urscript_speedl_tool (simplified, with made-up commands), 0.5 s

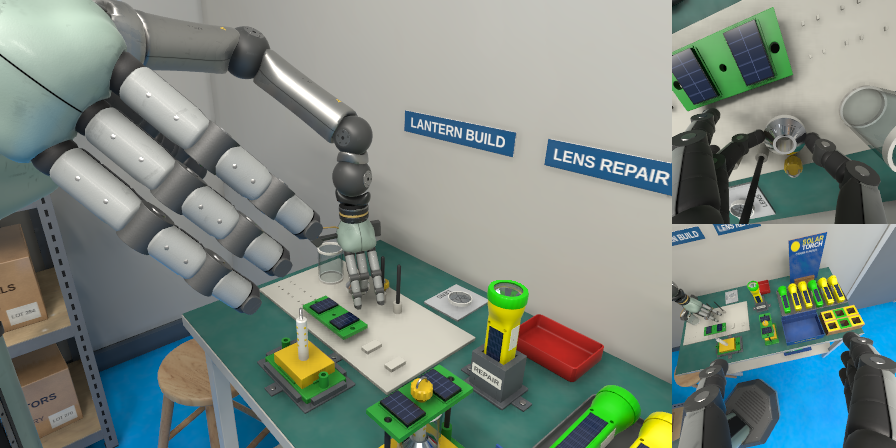R -73 103 273, 58 73 35, 48 3 -88, 126, tips 0 -75 145, 23 74 147, 0 74 147, -23 74 147. L 34 536 906, 4 100 -1, -25 2 97, 44, tips 0 33 145, 23 -78 145, 0 -29 146, -23 -83 143. Base. Camera 587, -1 41 91, 100 2 0

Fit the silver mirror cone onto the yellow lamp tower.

right: speedl(in_tool([0.000, -0.001, -0.001, 0.00, 0.00, 0.00]), a=5)
right: rq_move(0)
right: set_thumb([0.000, 0.000, 0.000])
right: set_index([0.000, 0.000, 0.000])
right: set_middle([0.000, 0.000, 0.000])
right: set_ring([0.000, 0.000, 0.000])
left: speedl(in_tool([0.072, -0.099, -0.093, -0.13, -0.60, 1.00]), a=5)
left: rq_move(195)
left: set_thumb([0.000, 0.000, 0.000])
left: set_index([0.000, 0.000, 0.000])
left: set_middle([0.000, 0.000, 0.000])
left: set_ring([0.000, 0.000, 0.000])
set_base([0.000, 0.000, 0.000])
